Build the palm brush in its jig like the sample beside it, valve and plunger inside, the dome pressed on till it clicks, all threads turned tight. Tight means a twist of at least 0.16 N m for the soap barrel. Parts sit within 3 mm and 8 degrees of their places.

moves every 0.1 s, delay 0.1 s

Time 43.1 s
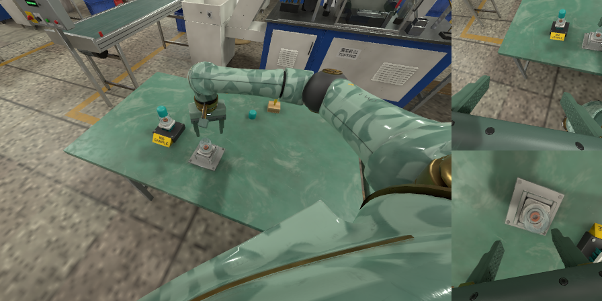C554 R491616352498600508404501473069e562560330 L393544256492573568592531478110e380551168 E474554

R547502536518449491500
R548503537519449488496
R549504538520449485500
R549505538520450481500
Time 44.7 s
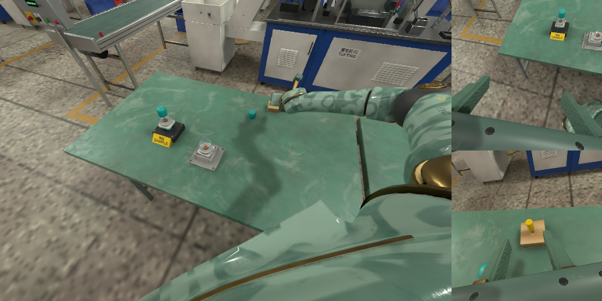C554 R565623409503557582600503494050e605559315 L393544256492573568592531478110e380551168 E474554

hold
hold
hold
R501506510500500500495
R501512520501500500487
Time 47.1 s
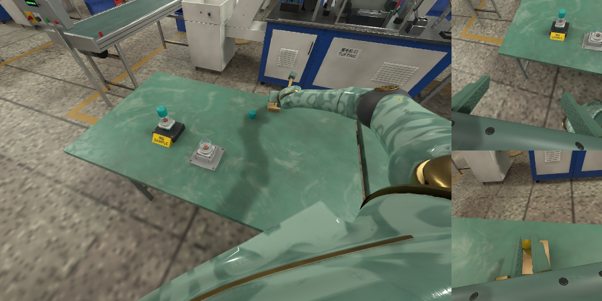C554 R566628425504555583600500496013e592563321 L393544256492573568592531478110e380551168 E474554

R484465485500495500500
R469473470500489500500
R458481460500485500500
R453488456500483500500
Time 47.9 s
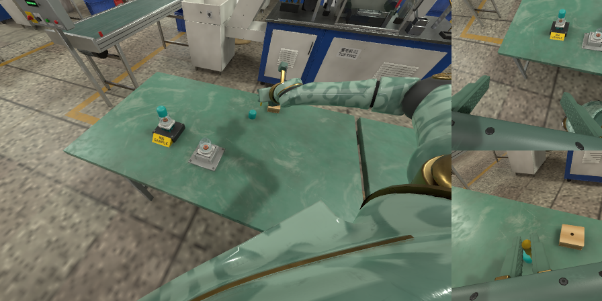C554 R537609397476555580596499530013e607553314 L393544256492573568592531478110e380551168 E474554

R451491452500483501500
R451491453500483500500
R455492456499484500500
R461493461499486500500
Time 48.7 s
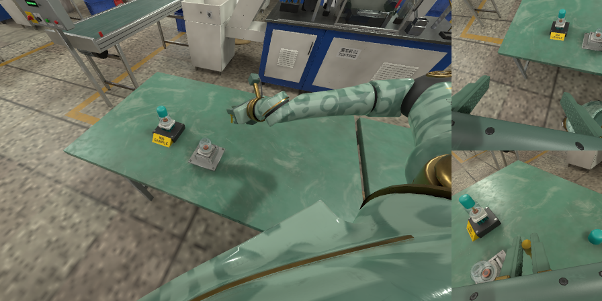C554 R507603367448555565578500563013e605553317 L393544256492573568592531478110e380551168 E474554

hold
hold
hold
R492501494
R482501487
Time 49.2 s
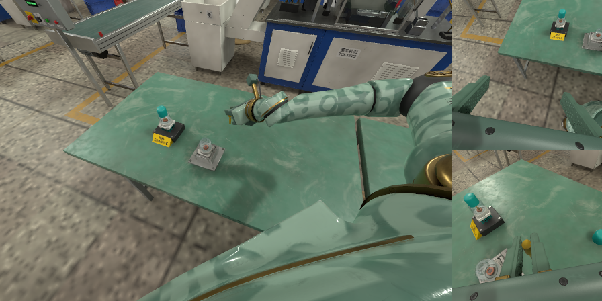C554 R506603366447555565577500563013e604553317 L393544256492573568592531478110e380551168 E474554

R473501481
R468502478
R467502476
R468502477
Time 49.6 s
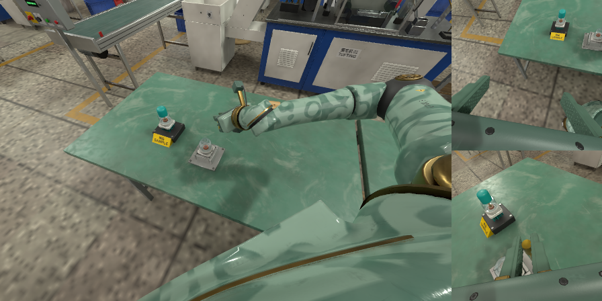C554 R494604358447555565577500563013e596557321 L393544256492573568592531478110e380551168 E474554

R475501482
R483501487e481505506
R492500493
hold
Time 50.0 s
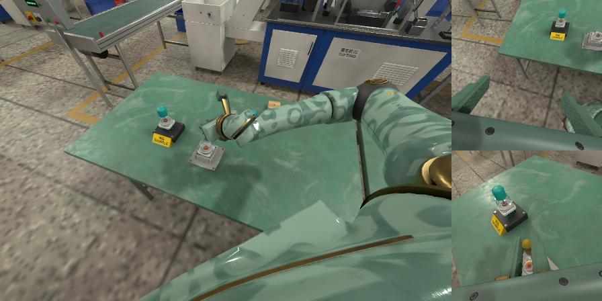C554 R485604350447555565577500563013e585562325 L393544256492573568592531478110e380551168 E474554

hold
R500500500500500499500
hold
hold
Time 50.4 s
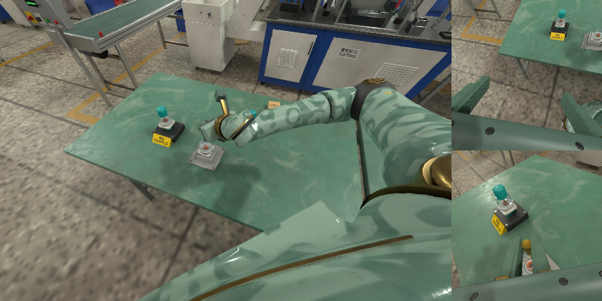C554 R485604350447555565577500563013e585562325 L393544256492573568592531478110e380551168 E474554

hold
R499499498
R498499497
R497500496
R496501496
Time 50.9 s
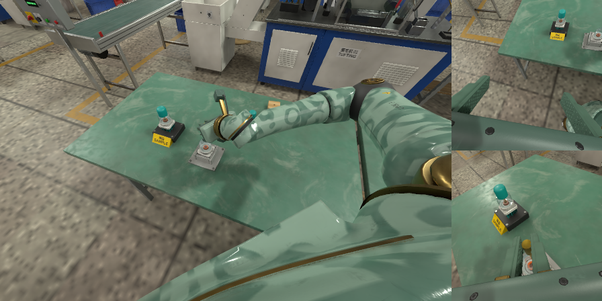C554 R484604350447555565577500563013e584562325 L393544256492573568592531478110e380551168 E474554

R496502497
R497503498
R499504498
R500505499
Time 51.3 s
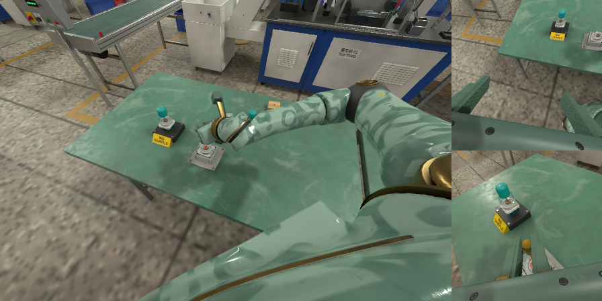C554 R483605349448555565577499563013e582563325 L393544256492573568592531478110e380551168 E474554

R500505499
R500506499
R500506500
R500505500
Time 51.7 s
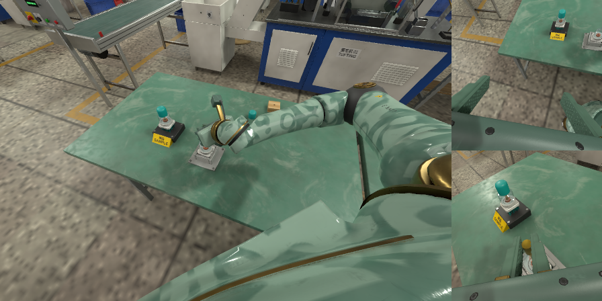C554 R482608348448555565577499563013e582565325 L393544256492573568592531478110e380551168 E474554

R501505500
R501506500
R501506500
R500505499
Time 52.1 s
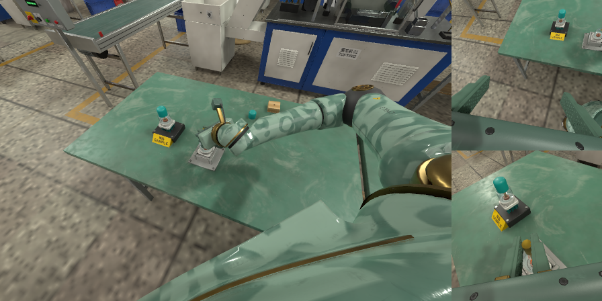C554 R482610349448555565577500563013e582566325 L393544256492573568592531478110e380551168 E474554

R500505499
R500506500
R501506500
R501506500
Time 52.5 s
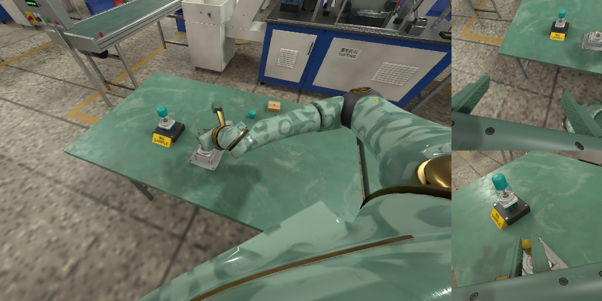C554 R482613348448555565577500563013e582567324 L393544256492573568592531478110e380551168 E474554

R501505499
R500505499
R500505500
R500505500
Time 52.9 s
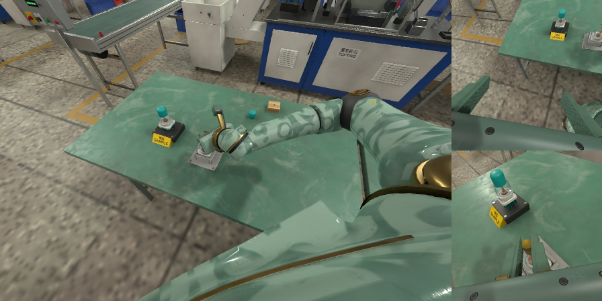C554 R483615348447555565577500563013e582568324 L393544256492573568592531478110e380551168 E474554

R500505500
R500505500
R500505500
R500505499
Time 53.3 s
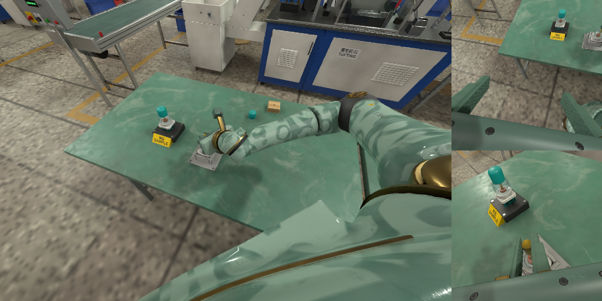C554 R482617349448555565577500563013e581569323 L393544256492573568592531478110e380551168 E474554

R500505499
R500504500
R500503500
R501504500
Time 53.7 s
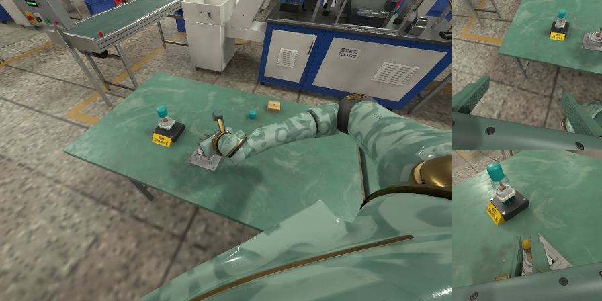C554 R482619348447555565577500563013e581571323 L393544256492573568592531478110e380551168 E474554

R500500500500500500500
hold
hold
hold
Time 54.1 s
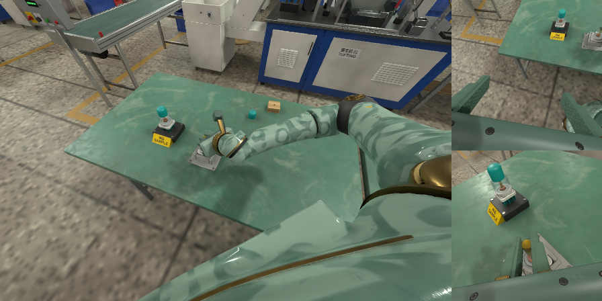C554 R482619348447555565577500563013e581571323 L393544256492573568592531478110e380551168 E474554

hold
hold
R501500500499500500511
hold
R501498500500500500526
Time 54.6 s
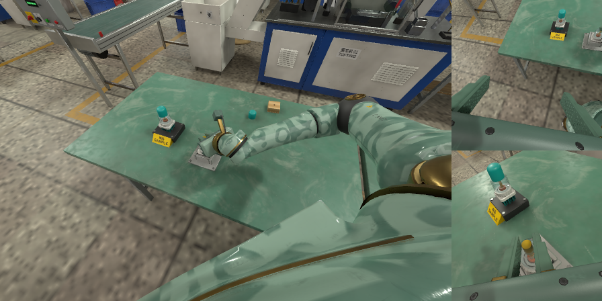C554 R482619348447555564577500563024e581570323 L393544256492573568592531478110e380551168 E474554

R503489497
R508481496500501500508
R518481505500504500500
R529486519500507500504
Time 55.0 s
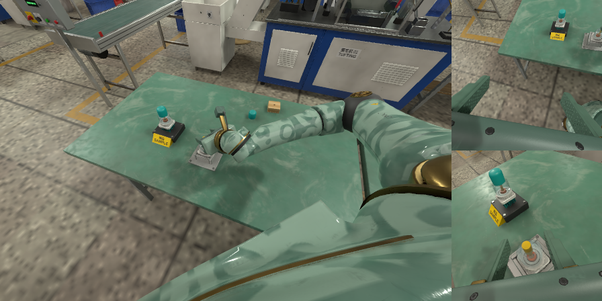C554 R485614348448555565578500563053e583569323 L393544256492573568592531478110e380551168 E474554

R538494532500510500500
R544502539499513500504
R547509541499514499500
R547513540500514499504
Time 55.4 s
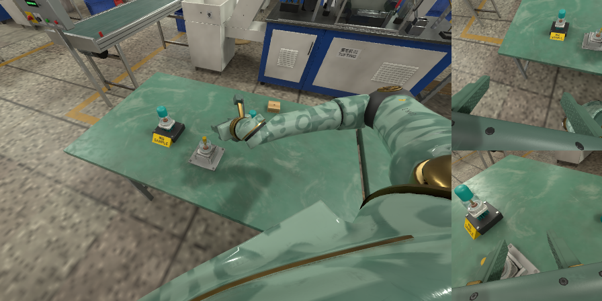C554 R504614363461556573588500547061e595563320 L393544256492573568592531478110e380551168 E474554

R547516540500513500500
R546519539500513500504e511496494
R545523538500513499500
R543525536500512499500
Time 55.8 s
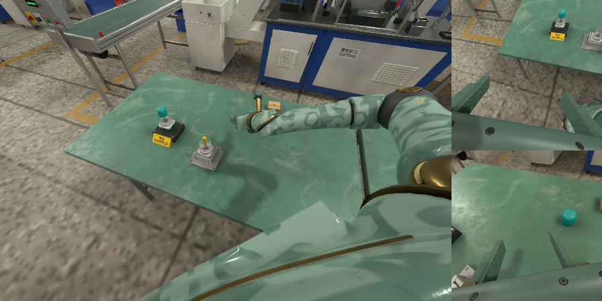C554 R521621379474556578595500532069e600562317 L393544256492573568592531478110e380552168 E474554

R538527531499511500500
R532525526500509500503
R522519518500507500500
R515513512500505499500
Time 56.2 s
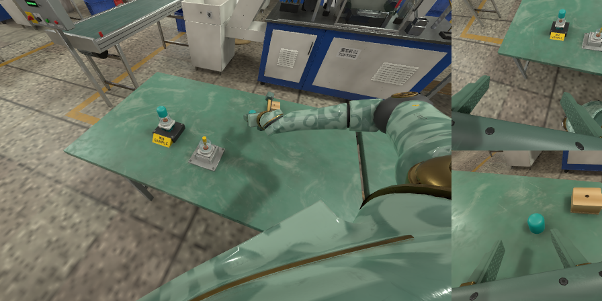C554 R537633392486557581599500517072e599565316 L393544256492573568592531478110e380552168 E474554

R507506506
hold
hold
hold
hold
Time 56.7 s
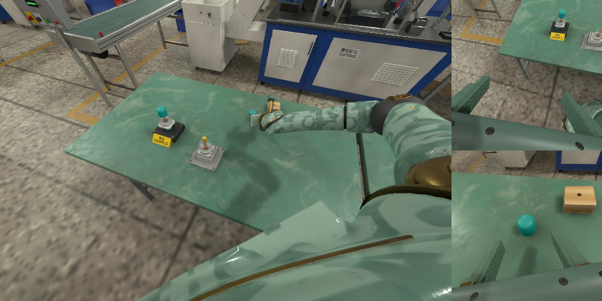C554 R538634394488557581599499514072e599566316 L393544256492573568592531478110e380552168 E474554

R499506507500500500495
R498512515500500501488
R497517521
R496518524500500500495
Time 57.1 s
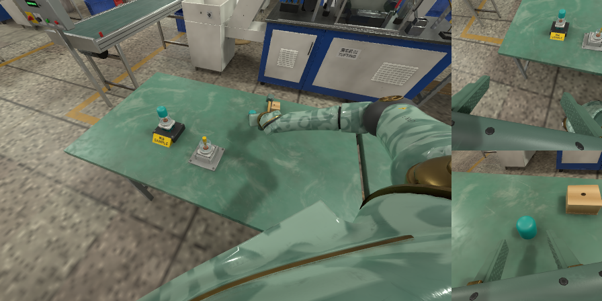C554 R538638398488557581599500514060e596568317 L393544256492573568592531478110e380552168 E474554

R497515522
R498510518500500500497
R498508515
R498506513
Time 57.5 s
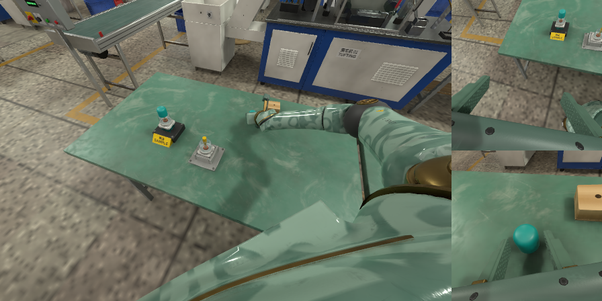C554 R536644407488557581599500514052e588572320 L393544256492573568592531478110e380552168 E474554

hold
R500500502
hold
hold
R500500500500500500460
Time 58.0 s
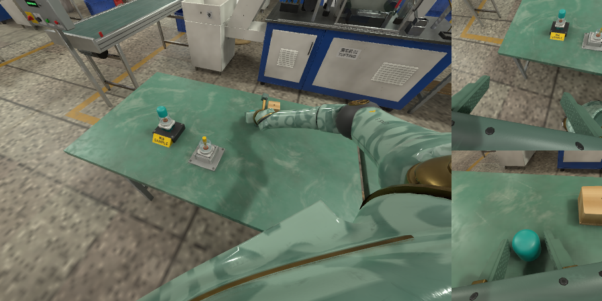C554 R536645410488557581599500515052e584573321 L393544256492573568592531478110e380552168 E474554

R500500500500500500460
R500499500500500500460
R500499500500500500490
R500497500500500500490
R500488499500500500490
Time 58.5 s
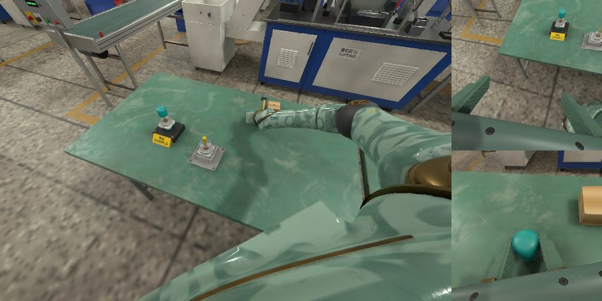C554 R536645410488557581599500515036e584573321 L393544256492573568592531478110e380552168 E474554

R498476497501499500500
R489469484501493500500
R479466469500488500500
R471467458500484500500e526477496
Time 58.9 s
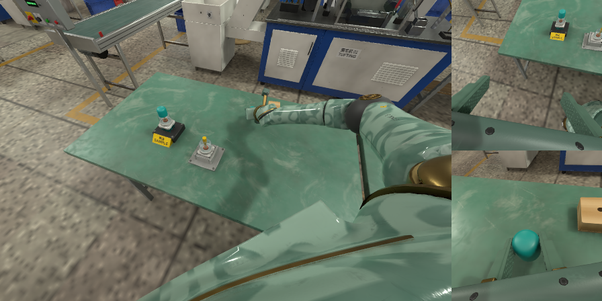C554 R534637407485556581598500518036e589568321 L393544256492573568592531478110e380552168 E474554

R467468453500482500500
R465469450500481500500
R465469450499481501500
R468472454499482501500
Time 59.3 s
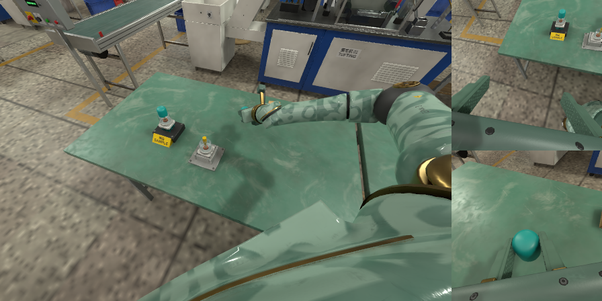C554 R521623388466557575591499541036e599559319 L393544256492573568592531478110e380551168 E474554

R472475459500484501500
R479481469500488500500
R486487478500492500500
R492493489500496500500
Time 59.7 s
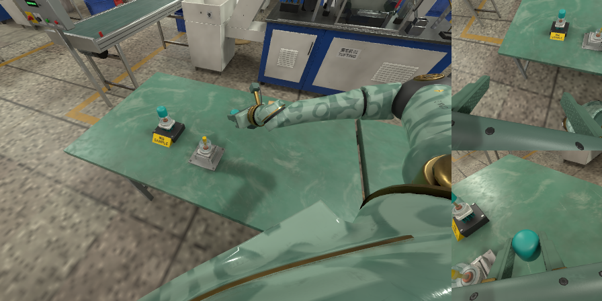C554 R510613371450557566580500560036e603555317 L393544256492573568592531478110e380551168 E474554

hold
hold
hold
R492500493502499502500
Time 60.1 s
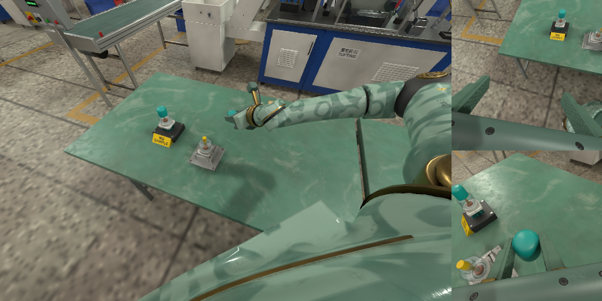C554 R508611368448557564578500563036e603554317 L393544256492573568592531478110e380551168 E474554

R483500485505499504500
R474501478508500506500
R468501473509501508500
R466500470510500508500
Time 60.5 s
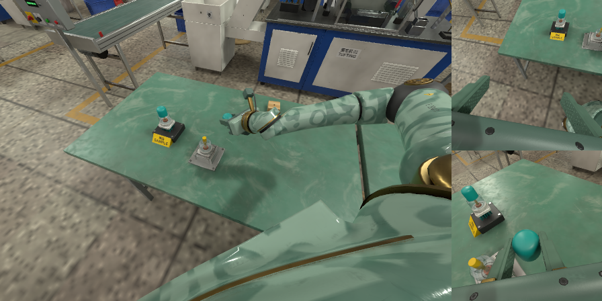C554 R500611361445548568577500563036e598563318 L393544256492573568592531478110e380551168 E474554

R466500470510500508500
R471500475509500507500e476527500
R476501480508500506500e479522499
R484503485505500504500
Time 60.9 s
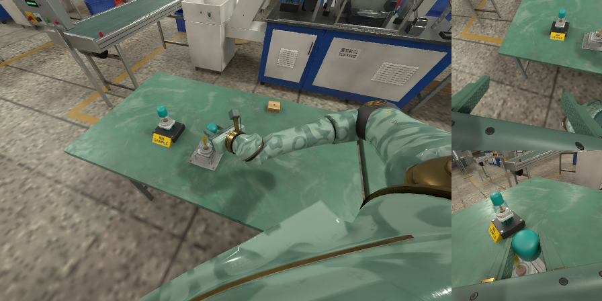C554 R487611350440532574578500563036e588574318 L393544256492573568592531478110e380551168 E474554

R490505490503500503500
R495508495
R498511498
R500508500
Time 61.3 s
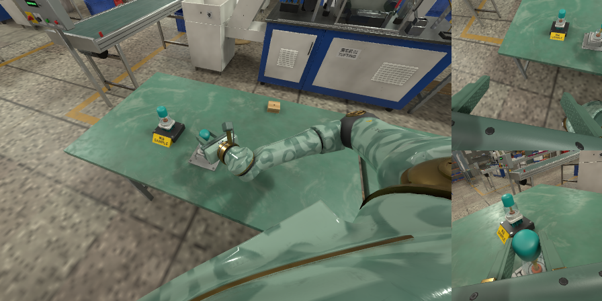C554 R483613347439527575578500563036e585578317 L393544256492573568592531478110e380551168 E474554

R501503500
hold
hold
hold
R501501501
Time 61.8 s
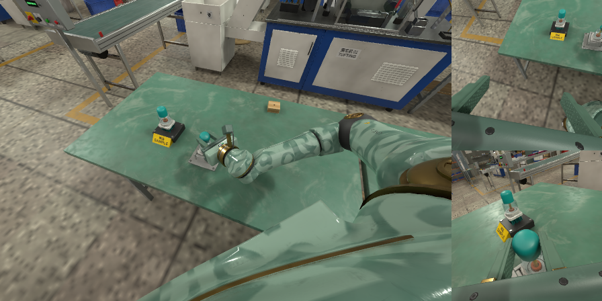C554 R483616346439527575578500563036e585579317 L393544256492573568592531478110e380551168 E474554

R501503502
R501504502
R500503501
R499504501
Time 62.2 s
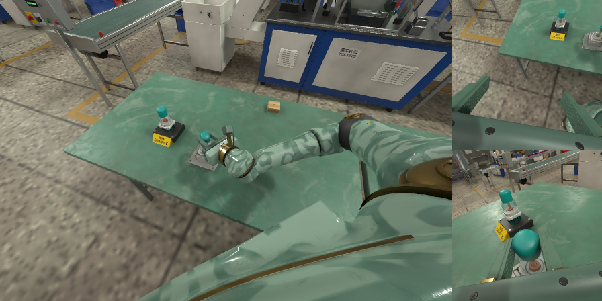C554 R483617347439527575578500563036e585579317 L393544256492573568592531478110e380552168 E474554

R499504502
R498504502
R498503502500500499500
R499503502496500496500
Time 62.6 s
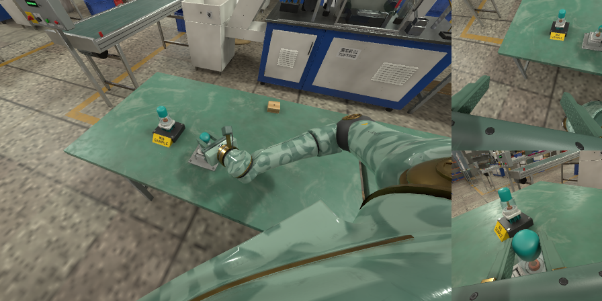C554 R482619348439527575578500563036e584580317 L393544256492573568592531478110e380552168 E474554

R499504502492500493500
R499504502488500491500
R499504501487500490500
R499503501488500490500
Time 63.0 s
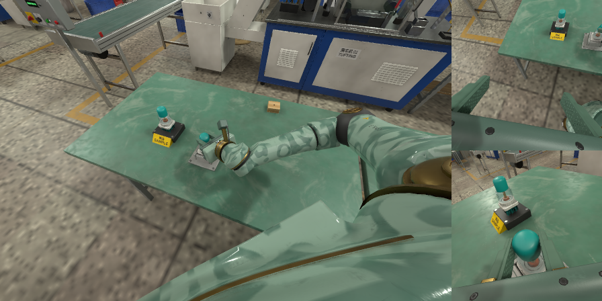C554 R482620349443543570578500563036e583577319 L393544256491573568592531478110e380552168 E474554

R499502500489500492500
R499503500493500495500
R500504500
R500505499
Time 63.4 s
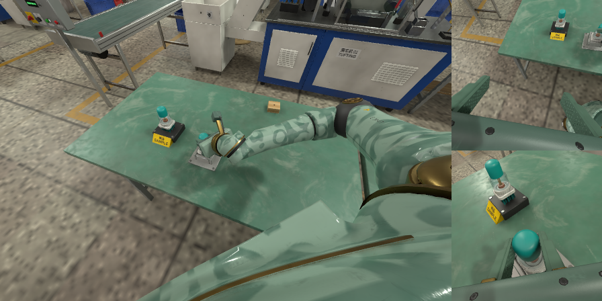C554 R482621349448556564578500563036e580573322 L393544256492573568592531478110e380552168 E474554

R500507500
R500509500
R500511500
R500513500
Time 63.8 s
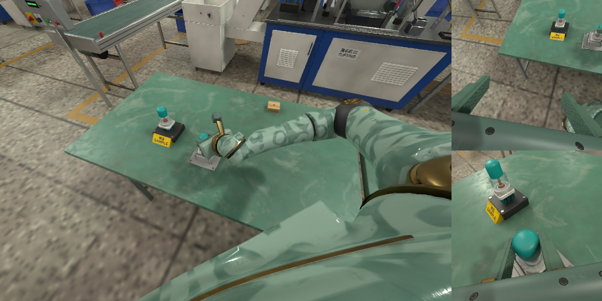C554 R482622349448555565578500563036e580573323 L393544256491573568592531478110e380552169 E474554

R499514500
R499501501499500500500
hold
R499501501
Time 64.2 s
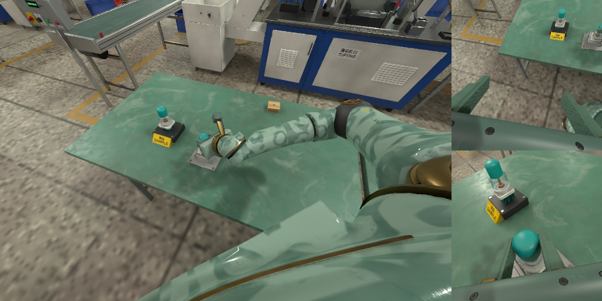C554 R482622349448556564578500563036e581573322 L393544256492573568592531478110e380552168 E474554

hold
hold
R500501500500500500500
R499501500500500500511
R499500500
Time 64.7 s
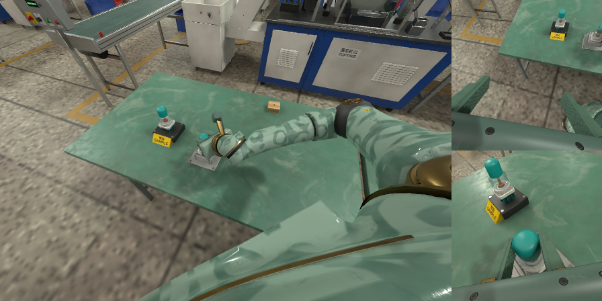C554 R482622349448556564578500563036e581573322 L393544256492573568592531478110e380551168 E474554

R500496499500500500516
R503487496
R506477493500500500516
R509468489
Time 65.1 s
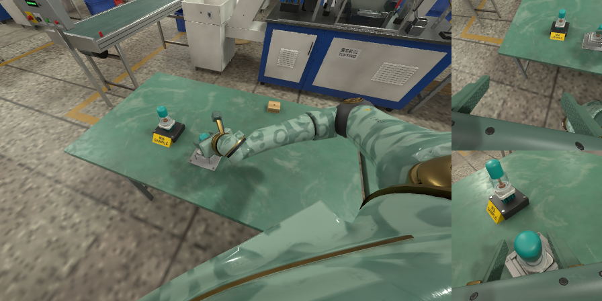C554 R482620348448556564578500563061e581572322 L393544256492573568592531478110e380551168 E474554

R511464486500500500509
R513463484
R512467485500500500504
R509476489
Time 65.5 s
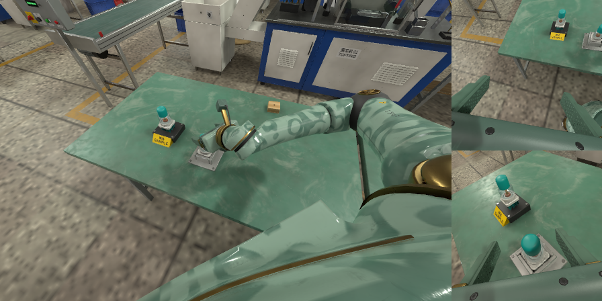C554 R487606343448556564577500563086e586567323 L393544256492573568592531478110e380552168 E474554

R506485493
hold
R501497499
R500499500
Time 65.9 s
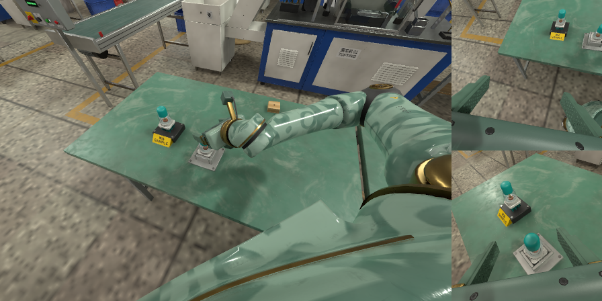C554 R489598339448556564577500563090e588564323 L393544256492573568592531478110e380552168 E474554

hold
hold
hold
hold
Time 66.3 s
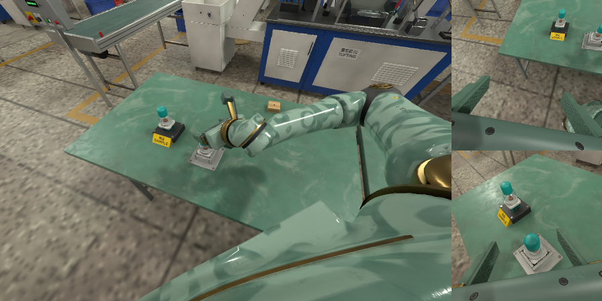C554 R489598339448556564577500563090e588564323 L393544256492573568592531478110e380551168 E474554

hold
hold
hold
hold
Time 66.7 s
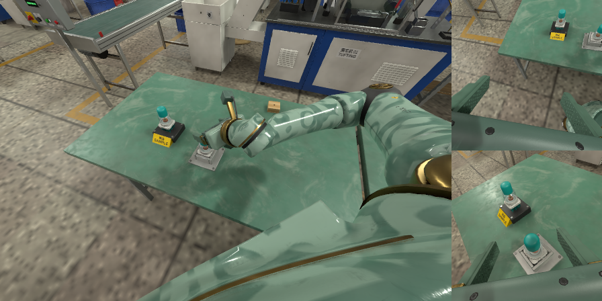C554 R489598339448556564577500563090e588564323 L393544256492573568592531478110e380551168 E474554

done
